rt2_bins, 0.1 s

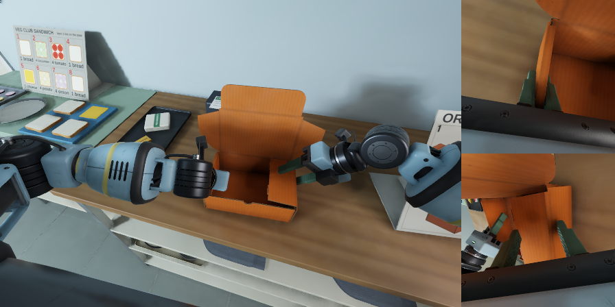R 518 -75 90, 14 64 -76, 12 -77 -63, 58. L 514 140 29, 62 3 -78, 0 -100 -3, 9. Base. Camera 174 17 492, 69 14 -71, 20 -98 0

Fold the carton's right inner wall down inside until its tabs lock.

0 128 128 128 128 128 128 120 128 128 128 128 128 128 255 128 128 128
